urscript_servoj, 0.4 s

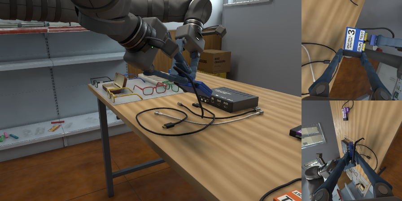R joints 97 -6 -106 87 -154 58 -25, 581 278 217, 63 52 -58, -45 -37 -81, 8. L joints 85 42 -86 39 -108 132 -94, 596 374 177, -27 -55 -79, -63 -52 58, 58. Camera 486 -294 334, 3 95 -30, 100 -4 -3
servoj([1.6902, -0.1050, -1.8483, 1.5197, -2.6915, 1.0055, -0.4287]) # right
rq_move(238) # right
servoj([1.4780, 0.7335, -1.4985, 0.6843, -1.8805, 2.3125, -1.6363]) # left
rq_move(135) # left

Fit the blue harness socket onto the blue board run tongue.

servoj([1.6814, -0.1744, -1.8471, 1.4733, -2.6996, 1.0308, -0.4198]) # right
rq_move(255) # right
rq_move(162) # left
